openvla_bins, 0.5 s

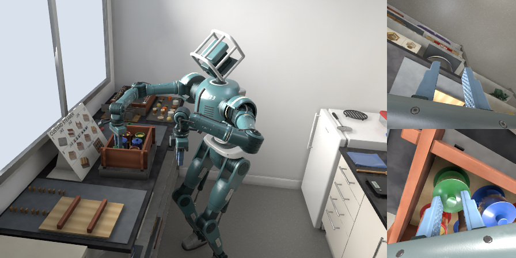R -400 83 1769, -6 89 45, -59 -39 70, 29. L -59 133 1426, -6 89 44, 20 45 -87, 34. Base. Camera 1838, 6 -90 -44

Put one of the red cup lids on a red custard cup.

120 83 131 126 132 134 83 128 128 128 128 128 128 80 128 128 128
